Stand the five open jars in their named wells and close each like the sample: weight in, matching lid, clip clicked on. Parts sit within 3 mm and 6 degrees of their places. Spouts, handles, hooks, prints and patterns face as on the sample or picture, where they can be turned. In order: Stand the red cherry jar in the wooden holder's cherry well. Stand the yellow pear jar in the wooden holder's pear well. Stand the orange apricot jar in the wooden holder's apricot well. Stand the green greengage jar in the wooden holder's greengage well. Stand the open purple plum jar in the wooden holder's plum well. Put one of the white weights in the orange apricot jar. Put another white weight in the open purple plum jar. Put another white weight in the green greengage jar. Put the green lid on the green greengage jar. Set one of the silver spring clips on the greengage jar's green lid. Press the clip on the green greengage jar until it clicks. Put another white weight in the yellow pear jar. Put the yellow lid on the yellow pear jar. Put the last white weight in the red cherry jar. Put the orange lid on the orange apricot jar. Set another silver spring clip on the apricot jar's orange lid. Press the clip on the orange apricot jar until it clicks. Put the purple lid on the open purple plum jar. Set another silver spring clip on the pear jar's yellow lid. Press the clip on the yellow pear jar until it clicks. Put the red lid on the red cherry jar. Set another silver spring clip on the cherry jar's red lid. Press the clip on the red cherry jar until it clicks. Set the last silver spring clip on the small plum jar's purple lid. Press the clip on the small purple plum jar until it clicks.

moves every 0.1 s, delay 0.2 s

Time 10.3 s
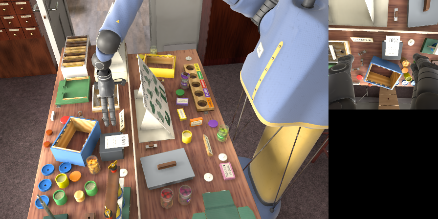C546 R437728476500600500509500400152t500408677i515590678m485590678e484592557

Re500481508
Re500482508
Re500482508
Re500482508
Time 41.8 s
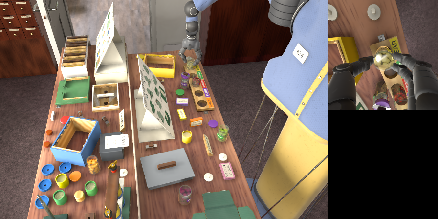C546 R543772625503600504595498470043t500466676i515534678m485530677e619617631

Rt500499500i500500501m500500501
Rt500499500i500502500m500502500
Rt500498500i500503500m500503500
R499501499t500497499i500503499m500503499
Rt500498500
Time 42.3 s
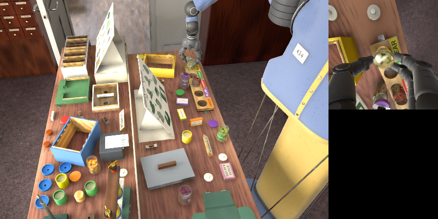C546 R543772625503600505595498470048t500464676i515536678m485533678e619617631

Ri500501500m500504500
Rt500499500
Rt500499501m500503501
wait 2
R499497498m500501500
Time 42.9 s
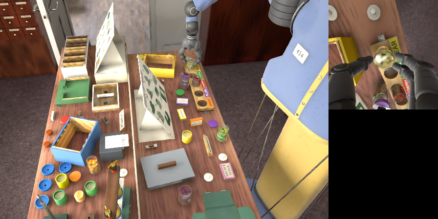C546 R543772625503600505595498470055t500461677i515538678m485538678e619617631

R499491497
R499482496
R498474494e531490497
R495472483e529491497
R491476469t500496500i500504500m500504500
